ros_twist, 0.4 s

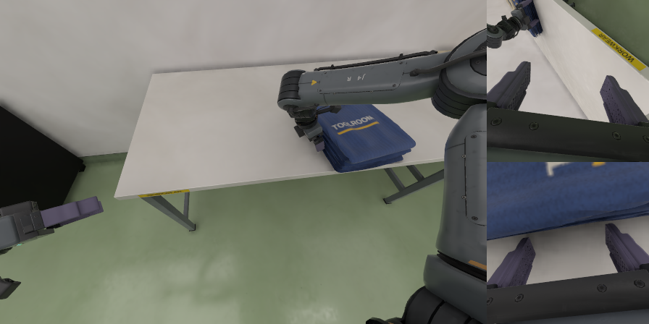R 509 -444 832, -6 -52 -85, -99 11 0, 94. L 459 240 955, 23 -88 -42, 39 48 -79, 94. Base. Head -23 57. Camera 224 -27 1317, 50 -21 -84, -39 -92 0

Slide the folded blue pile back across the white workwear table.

right_twist: {linear: {x: -0.004, y: -0.089, z: -0.001}, angular: {x: -0.04, y: 0.00, z: -0.02}}
right_gripper: {position: 0.094}
left_twist: {linear: {x: 0.000, y: 0.000, z: 0.000}, angular: {x: 0.00, y: 0.00, z: 0.00}}
left_gripper: {position: 0.094}
cmd_vel: {linear: {x: 0.000, y: 0.000}, angular: {z: 0.000}}
head: {pan: 0.00, tilt: 0.00}
